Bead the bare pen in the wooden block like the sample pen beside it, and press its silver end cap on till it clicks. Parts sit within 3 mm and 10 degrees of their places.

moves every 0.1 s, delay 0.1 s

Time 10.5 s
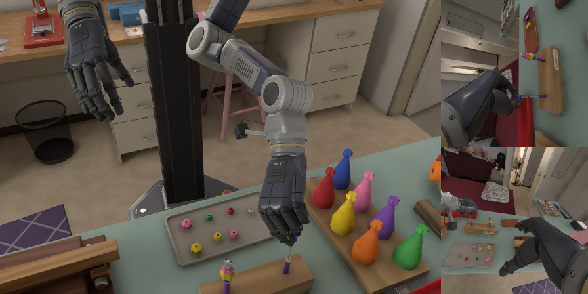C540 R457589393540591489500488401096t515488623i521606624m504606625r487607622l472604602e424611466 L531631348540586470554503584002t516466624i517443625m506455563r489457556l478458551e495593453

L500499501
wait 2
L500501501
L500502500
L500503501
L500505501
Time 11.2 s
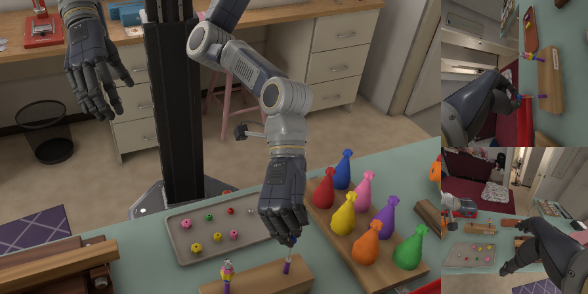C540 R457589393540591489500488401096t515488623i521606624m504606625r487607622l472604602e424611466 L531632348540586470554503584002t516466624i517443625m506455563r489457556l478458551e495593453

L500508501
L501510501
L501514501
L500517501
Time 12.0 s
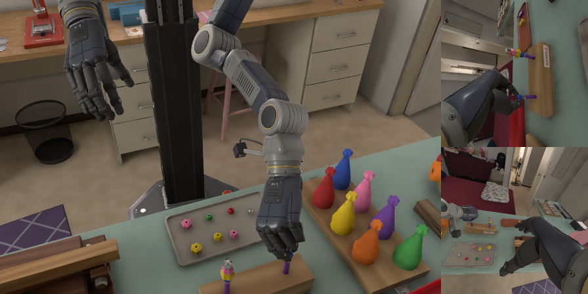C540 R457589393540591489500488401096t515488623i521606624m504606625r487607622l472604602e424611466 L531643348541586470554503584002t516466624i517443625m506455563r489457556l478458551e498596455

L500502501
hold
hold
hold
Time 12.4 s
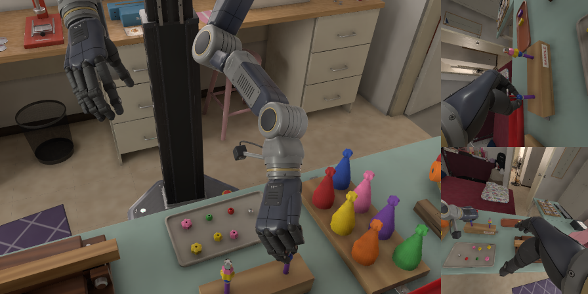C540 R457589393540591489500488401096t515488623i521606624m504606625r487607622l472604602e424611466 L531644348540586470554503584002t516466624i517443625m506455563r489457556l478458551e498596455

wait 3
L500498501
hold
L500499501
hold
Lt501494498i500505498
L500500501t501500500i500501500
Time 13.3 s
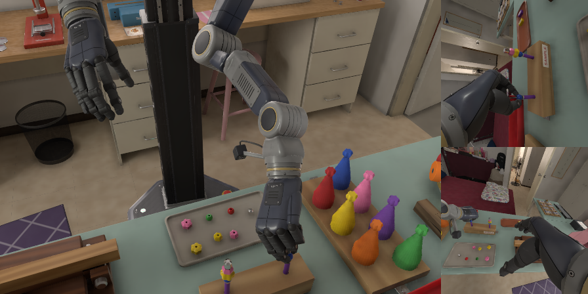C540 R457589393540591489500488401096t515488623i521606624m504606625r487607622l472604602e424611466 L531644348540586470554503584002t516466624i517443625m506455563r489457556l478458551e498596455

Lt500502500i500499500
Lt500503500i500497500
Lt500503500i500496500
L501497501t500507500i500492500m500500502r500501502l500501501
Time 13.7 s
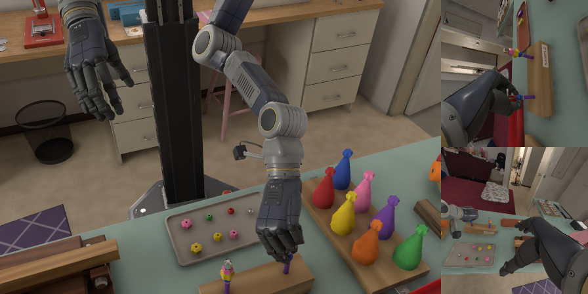C540 R457589393540591489500488401096t515488623i521606624m504606625r487607622l472604602e424611466 L531644348540586470554503584006t516469624i516440625m506455563r489457556l478458551e498596455

L497495503t500511500i499488500m500503504r501503503l501502505e495498500
L489492506i499490500m500500505r500501505l500501503
L480493511500504500500m500500506r500501503l501502503
L472500515500509500500m500500506r500500502l501502503
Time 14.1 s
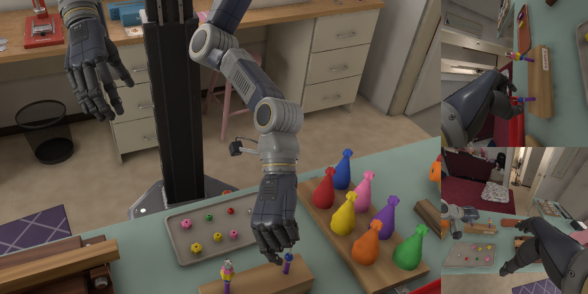C540 R457589393540591489500488401096t515488623i521606624m504606625r487607622l472604602e424611466 L528642350540586470555504583022t515479624i515428625m506456568r490459560l478460555e496596456

L470505516499514499500m500500505r500500502
L473507515499516499500m500500503r500500502
L477508513499518500500r500500502l500500502
L479509512499518500500m500500501r500500502
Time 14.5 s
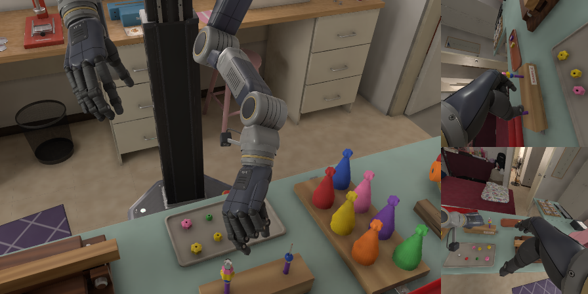C540 R457589393540591489500488401096t515488623i521606624m504606625r487607622l472604602e424611466 L515644356534586461572504570023t515480624i515427626m506456573r490459563l479462557e498601465

L481509511499518500500r500500502e506504505
L481508511499518500500r500500502l501499501
L482508511500518500500
L483509510500518500500
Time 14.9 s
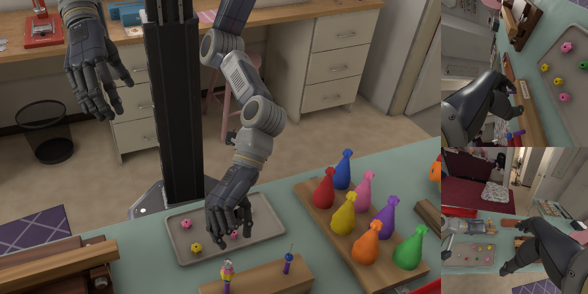C540 R457589393540591489500488401096t515488623i521606624m504606625r487607622l472604602e424611466 L506648360522585452588504547023t515480624i515427626m506456574r490459565l479461559e501603468

L482510510499518500500
L481511511499518500500
L479513512499518500500
L478515512499518500500
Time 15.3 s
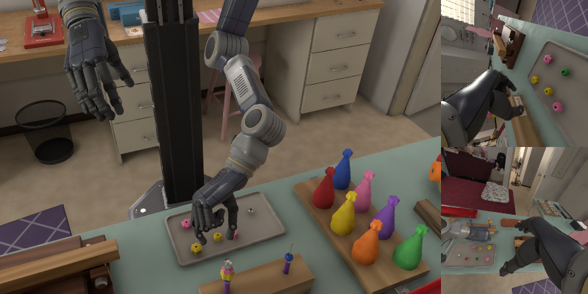C540 R457589393540591489500488401096t515488623i521606624m504606625r487607622l472604602e424611466 L497652364508584447598504521023t515480624i515427626m506456574r490459566l479461560e504604468

L479516511500515499500
L482517509500509500500
L488514507500504500500
L495507504
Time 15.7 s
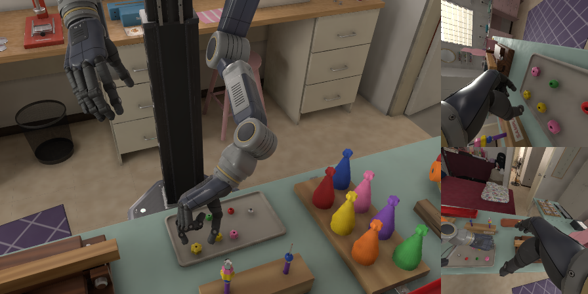C540 R457589393540591489500488401096t515488623i521606624m504606625r487607622l472604602e424611466 L488660368499584446600504503023t515480624i515427626m506456574r490459566l479461560e505604467

hold
hold
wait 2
L500505500t500496500i500504500
L500510499500501500500t500495500i500505500
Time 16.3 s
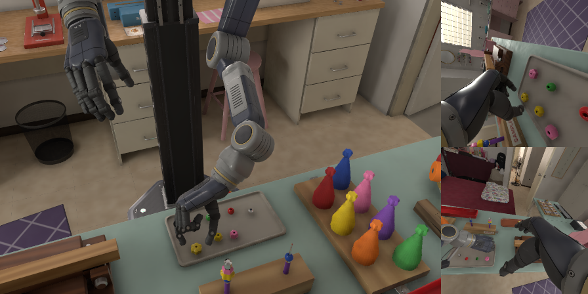C540 R457589393540591489500488401096t515488623i521606624m504606625r487607622l472604602e424611466 L488661368499584446600503503023t515480624i515427626m506456574r490459566l479461560e505604468

L501511500i500505500
L501509501t500496500i500505500
L500505501t500496500i500505500
L500501501t500496500i500505500
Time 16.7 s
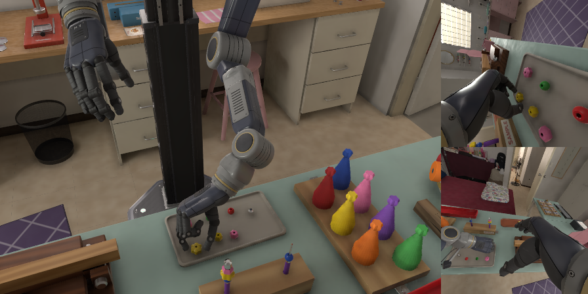C540 R457589393540591489500488401096t515488623i521606624m504606625r487607622l472604602e424611466 L488666368498584446600503502015t516475624i516433626m507456574r490459566l479461560e505604466

Lt499496500i500506500
Lt499496500i500504500
Lt500497499i500504498
Lt501492498i501508497m500500497r500500498l500500498
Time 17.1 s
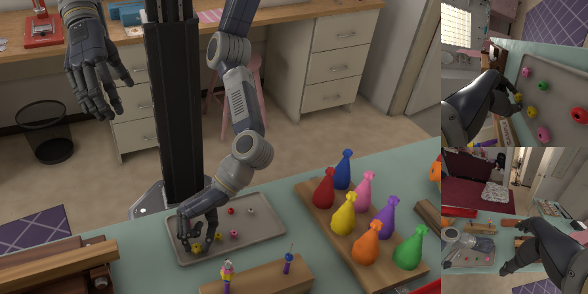C540 R457589393540591489500488401096t515488623i521606624m504606625r487607622l472604602e424611466 L488666368498584446600503502010t515472625i515437626m507456574r490459566l479461560e505604466

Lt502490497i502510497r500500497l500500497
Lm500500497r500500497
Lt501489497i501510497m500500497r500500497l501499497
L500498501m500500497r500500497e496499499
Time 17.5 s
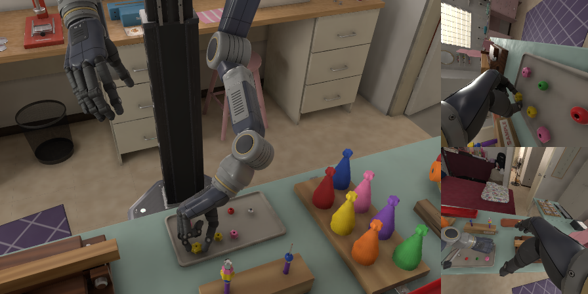C540 R457589393540591489500488401096t515488623i521606624m504606625r487607622l472604602e424611466 L488666368498584446600503502009t516471624i516438625m507456571r490459563l479461557e505604466

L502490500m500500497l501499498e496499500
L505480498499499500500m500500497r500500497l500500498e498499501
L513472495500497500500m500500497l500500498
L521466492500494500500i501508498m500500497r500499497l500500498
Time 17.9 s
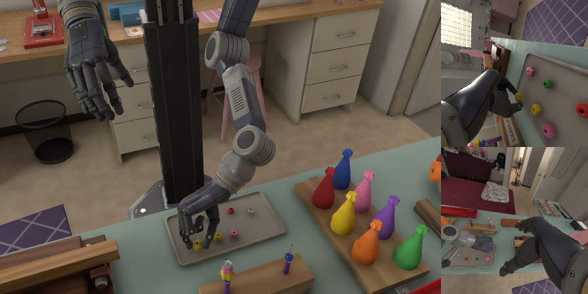C540 R457589393540591489500488401096t515488623i521606624m504606625r487607622l472604602e424611466 L489662367499584445600503502004t516468623i516442624m507456567r490459560l479460554e504603466

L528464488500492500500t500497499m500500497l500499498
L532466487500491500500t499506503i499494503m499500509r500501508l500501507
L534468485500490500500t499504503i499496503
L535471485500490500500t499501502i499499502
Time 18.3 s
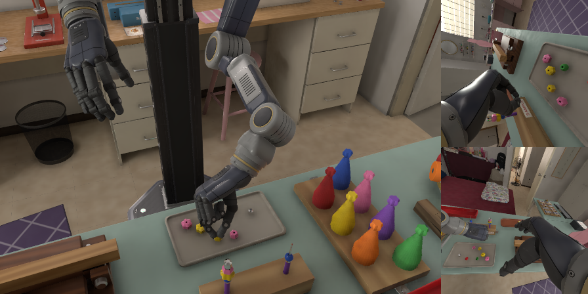C540 R457589393540591489500488401096t515488623i521606624m504606625r487607622l472604602e424611466 L500647362504584446599503513000t516463622i517447624m507457566r490459559l479460554e505602463

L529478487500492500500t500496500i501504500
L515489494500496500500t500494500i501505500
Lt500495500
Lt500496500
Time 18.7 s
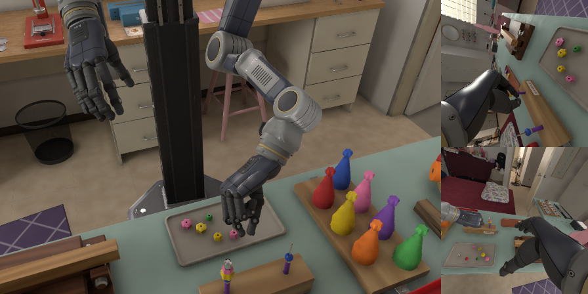C540 R457589393540591489500488401096t515488623i521606624m504606625r487607622l472604602e424611466 L512638357510584447597504524000t515462624i517447626m506456574r490460566l479461560e506600458

L500499501t500499499i500503499
L497500504t500503500i500499500
L493502509501500501500t500511500i499490501
L488505515503500501500t500517500i498478501
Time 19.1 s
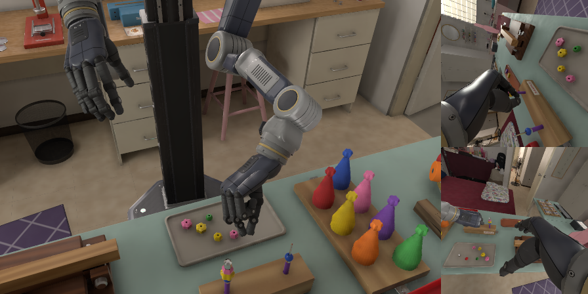C540 R457589393540591489500488401096t515488623i521606624m504606625r487607622l472604602e424611466 L512638357510584447597503524000t515461624i517448626m506456574r490460566l479461560e506600458

L483507519504500501500t500516500i498481499
L480510522505500501500
L479512523506500501500t500504500i500496499
L479514522506500502500
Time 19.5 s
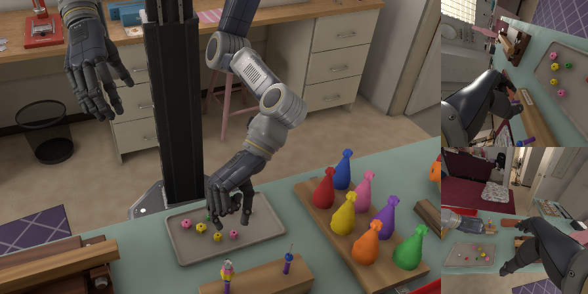C540 R457589393540591489500488401096t515488623i521606624m504606625r487607622l472604602e424611466 L505641365509587452597503525022t515479625i515428625m506456574r490460566l479461560e505603465

L480515522506500502500
L481518522507500502500
L482520520506501502500e499503512
L485522517505501501500
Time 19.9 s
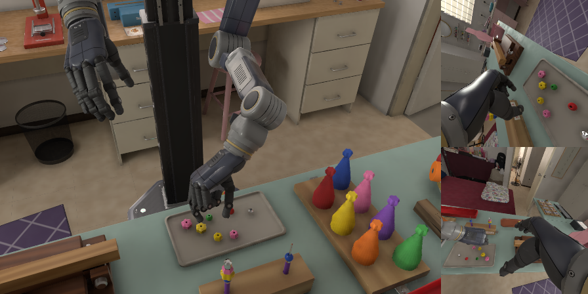C540 R457589393540591489500488401096t515488623i521606624m504606625r487607622l472604602e424611466 L495649375507592461597503525024t515480625i515426625m506456574r490460566l479461560e506606473

L488522514504500501500
L492519509
L496515505
L499509503500500500500
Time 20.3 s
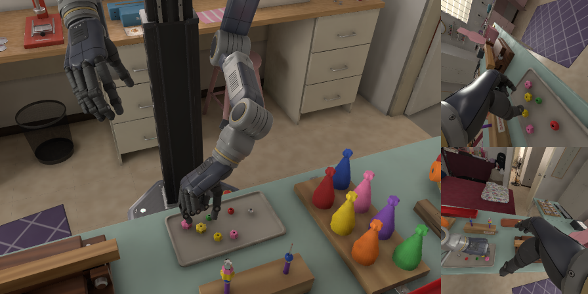C540 R457589393540591489500488401096t515488623i521606624m504606625r487607622l472604602e424611466 L490658381505594466597503525024t515480625i515426625m506456574r490460566l479461560e507607477

hold
L500500501
hold
Lt500497500i500501500
L500504501500501500500t500493500i500505500
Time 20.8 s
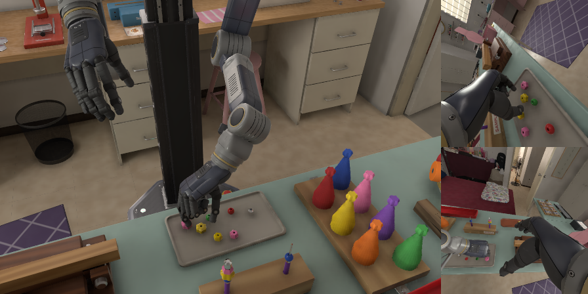C540 R457589393540591489500488401096t515488623i521606624m504606625r487607622l472604602e424611466 L490661381505594466597503525023t515480625i515427625m506456574r490460566l479461560e507607477

L500510501
L500512501500501500500t500495500i500505500
L500510501t500496500i500505500
L500506501t500496500i500505500
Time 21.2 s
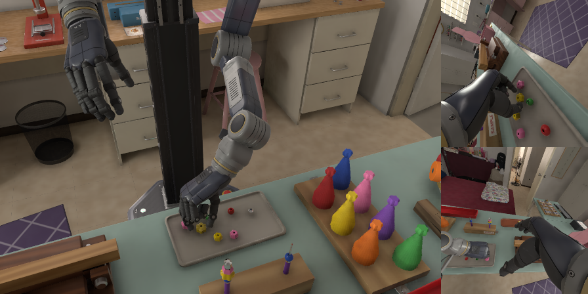C540 R457589393540591489500488401096t515488623i521606624m504606625r487607622l472604602e424611466 L489665381505594466597503523014t515473625i516432625m506456574r490460566l479461560e507607477

Lt500496500i500505500
Lt500496500i500505500
Lt500498499i500503499
Lt501494498i501506498m500500499r500500499l500500499
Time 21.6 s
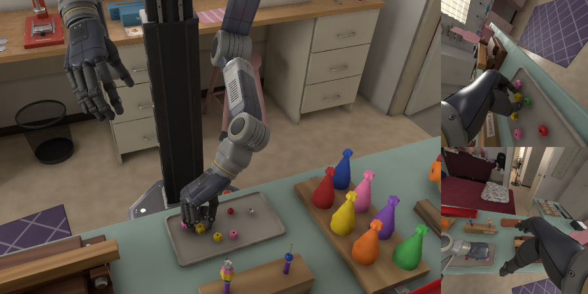C540 R457589393540591489500488401096t515488623i521606624m504606625r487607622l472604602e424611466 L489666381505594466597503523009t515470625i515436626m506456574r490460566l479461560e507607477

Lt501489497i501510497m500500497r500500497l501500497
Lt501488497i501510497
Lt501488497i501511497m500500497r500500497l501499497
L502493500m500500497r500500497
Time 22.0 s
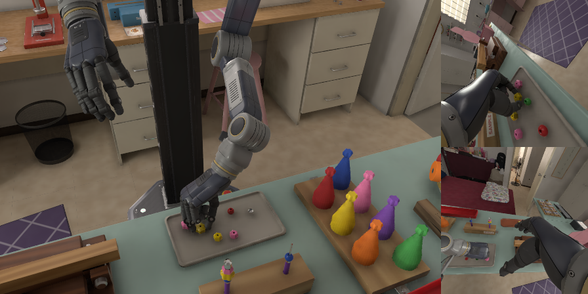C540 R457589393540591489500488401096t515488623i521606624m504606625r487607622l472604602e424611466 L489666381505594466597503523007t515469624i515437625m506456572r490460563l479461557e507607477

L505483498500499500500m500500497r500500497l500500498
L511472492500497500500m500500497r500500497l500500498
L519465485500496500500
L526464480500494500500m500500497r500499497l500499498e490491477
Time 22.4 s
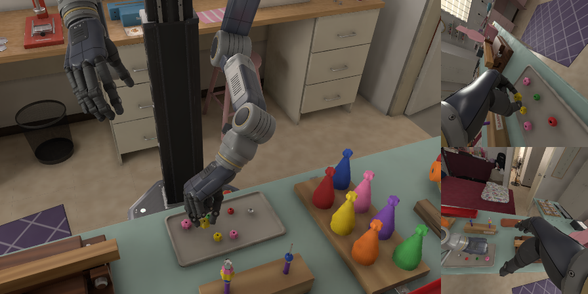C540 R457589393540591489500488401096t515488623i521606624m504606625r487607622l472604602e424611466 L493657379506594466596503526008t515469624i515437625m506456568r491460559l479460554e507607476

L530466476500492500500
L532468475500491500500m500500497l500499498
L534471474500491500500m500500497r499499499
L535473473500492500500
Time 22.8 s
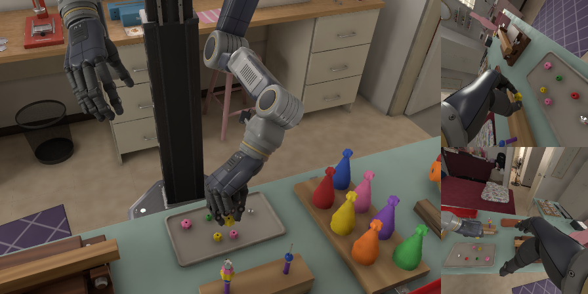C540 R457589393540591489500488401096t515488623i521606624m504606625r487607622l472604602e424611466 L507643368510594467593503537008t515469624i515437625m506456564r491459557l479459552e504603465

L536475473500492500500
L537478473500492500500m500499499r500498499l500499499
L537481472500493499500e510479465
L531487476499496499500
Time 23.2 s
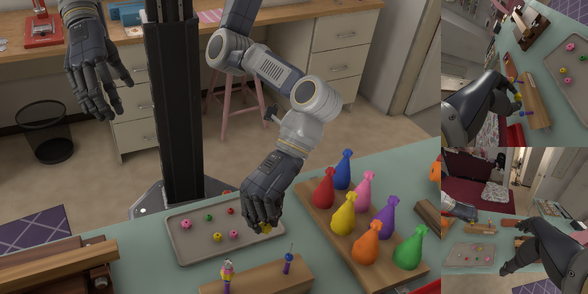C540 R457589393540591489500488401096t515488623i521606624m504606625r487607622l472604602e424611466 L523633355513594469587504548008t515469624i515437625m506455562r490458556l478458551e506596450

L523494482499498500500
L514499490
hold
hold
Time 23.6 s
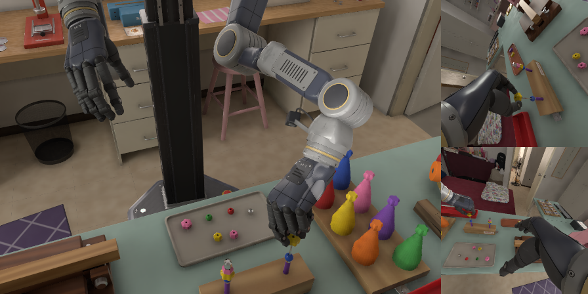C540 R457589393540591489500488401096t515488623i521606624m504606625r487607622l472604602e424611466 L532631348514594469586504551008t515469624i515437625m506455562r490457556l478458551e511589440

L500499502
hold
L500500501500498500500
L499500501500493500500
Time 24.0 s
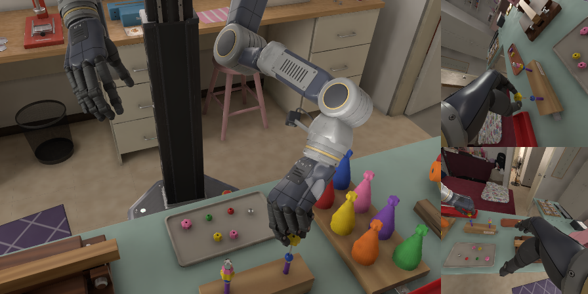C540 R457589393540591489500488401096t515488623i521606624m504606625r487607622l472604602e424611466 L532631348515594469586504551008t515469624i515437625m506455562r490457556l478458551e511589440

L499500502500490500500
L499501502500493500500
L499503502
L500504501
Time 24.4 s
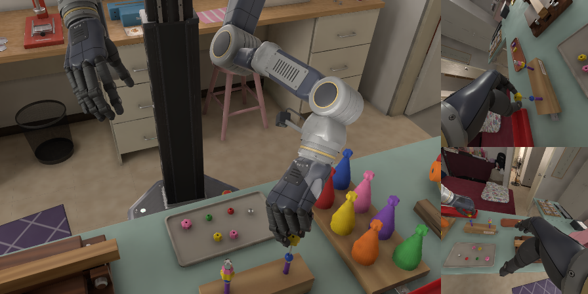C540 R457589393540591489500488401096t515488623i521606624m504606625r487607622l472604602e424611466 L531631349518594471580503560008t515469624i515437625m506455562r490457556l478458551e509591442

L500505501
L500506501
L500509501
L500513501
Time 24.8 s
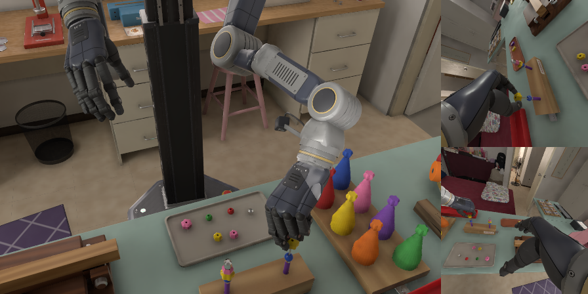C540 R457589393540591489500488401096t515488623i521606624m504606625r487607622l472604602e424611466 L531634348518594471580503560008t515469624i515437625m506455562r490457556l478458551e509591443

L500515501
L500513501
L500508502
L500504502
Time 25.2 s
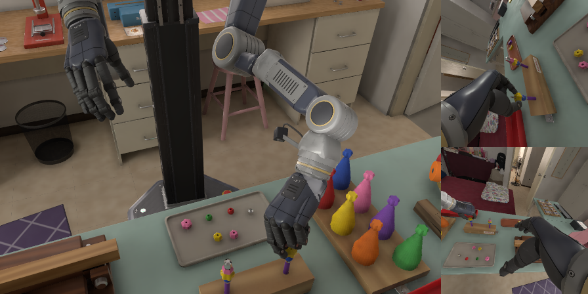C540 R457589393540591489500488401096t515488623i521606624m504606625r487607622l472604602e424611466 L531640348518594471580503560008t515469624i515437625m506455562r490457556l478458551e511592444

hold
L500499501
hold
Lt500492498i501507498
Lt500498500i500502500
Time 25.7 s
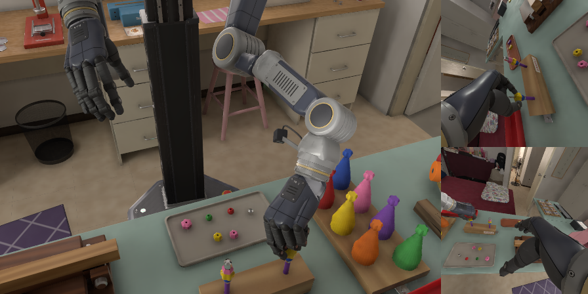C540 R457589393540591489500488401096t515488623i521606624m504606625r487607622l472604602e424611466 L531641349518594471580503560008t515469624i515437625m506455562r490457556l478458551e511593444

L500500501t500501500i500499500
Lt500502500i500498500
L500499501t500503500i500497500
L500497501t501506500i500495500m500500501r500500501l500501501
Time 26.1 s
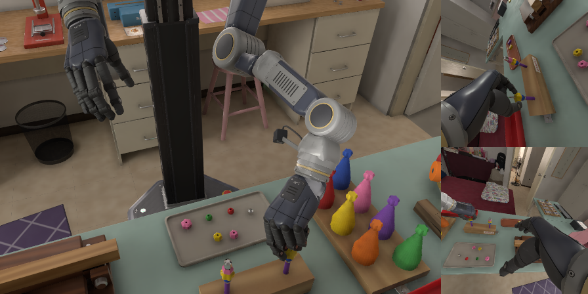C540 R457589393540591489500488401096t515488623i521606624m504606625r487607622l472604602e424611466 L531641349518594471580503560011t514471625i515435626m506455562r490457556l478458551e511593444

L499495503t501506500i500495500m500501505r500502504l500502503
L494493508i500496500m500501506r500501503
L488495515500498499500m500500506r500502506l501502505e487507514
L481503522499494498500m500500503r500500504l501500504e481514529
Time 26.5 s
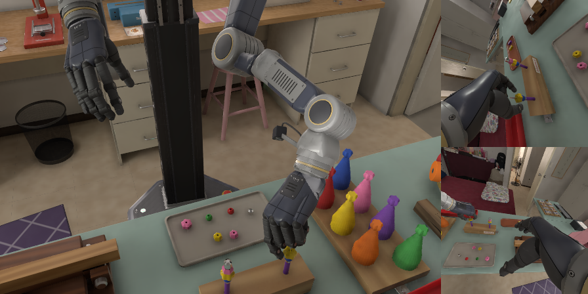C540 R457589393540591489500488401096t515488623i521606624m504606625r487607622l472604602e424611466 L530640350518594471580503560019t515477625i515429626m506456567r490458559l478460553e510593445

L477511527498489497500m500500502r500500504l501500502
L478513526497485496500m500500502r500500502l500500502
L481514522497484496500m500500502r500500502
L483514519497483495500m500500502r500500502l500500502
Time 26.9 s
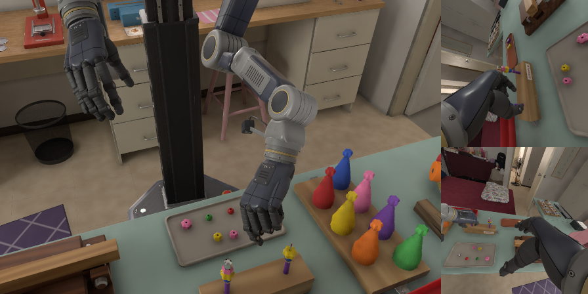C540 R457589393540591489500488401096t515488623i521606624m504606625r487607622l472604602e424611466 L522643360526592472570502571020t515478625i515428626m506456570r490459564l479460557e503601462

L484515518497483495500m500500502
L484515517496483495500m500500502r500501501e495505530
L484516517496483496500m500500502l501501501
L482518519496483496500
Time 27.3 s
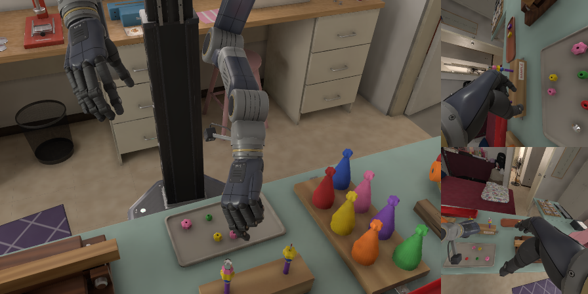C540 R457589393540591489500488401096t515488623i521606624m504606625r487607622l472604602e424611466 L515650368540588476550501587020t515478625i515428626m506456573r490459566l478460559e501606478

L482521519497485496500
L485521515498491497500
L490518511499495499500
L496510506
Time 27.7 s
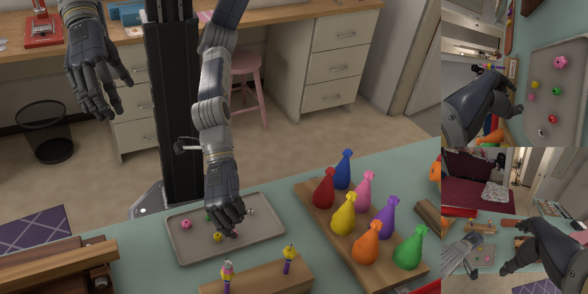C540 R457589393540591489500488401096t515488623i521606624m504606625r487607622l472604602e424611466 L508658375549585480532504595020t515478625i515428626m506456574r490460566l479461560e498605486

hold
hold
hold
L501506502t500494500i500506500
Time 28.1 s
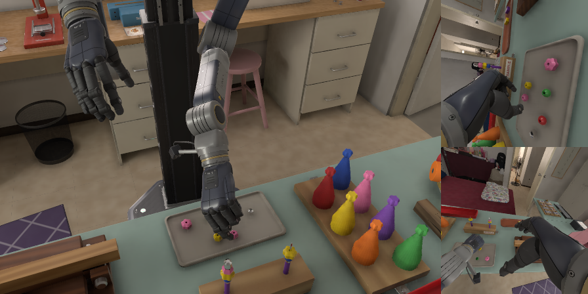C540 R457589393540591489500488401096t515488623i521606624m504606625r487607622l472604602e424611466 L507661377549585481530504595020t515478625i515428626m506456574r490460566l479461560e498605487

L501512502
L501513502500499500500t500494500i500506500
L500511501t500495500i500506500
Lt500495500i500506500
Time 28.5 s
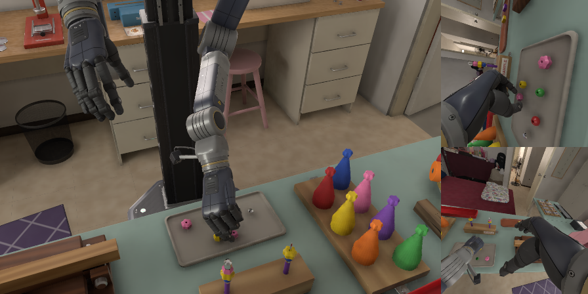C540 R457589393540591489500488401096t515488623i521606624m504606625r487607622l472604602e424611466 L507666377550585482529503596011t515471625i515435626m506456574r490460566l479461560e498605487

L500501501t500495500i501507500
Lt501495500i501507500
Lt501497499i501504499
Lt501492497i501508497m500500499r500500498l500499499
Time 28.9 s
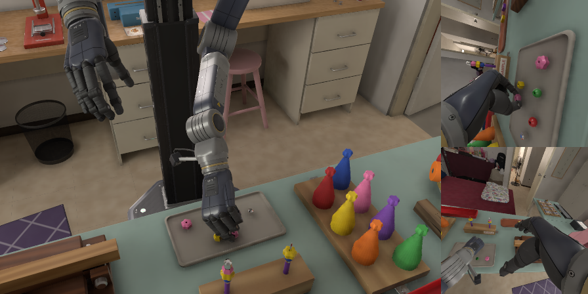C540 R457589393540591489500488401096t515488623i521606624m504606625r487607622l472604602e424611466 L507666377550585482529504596005t514468625i516440627m506456574r490460566l479461560e498605486

Lt502488496i502511495m500500497r500500497l500500497
Lt502491497i501508497r500500497l501500497
Lt501494499i500504499m500500497r500500497l501500497
Lm500500497r500500497
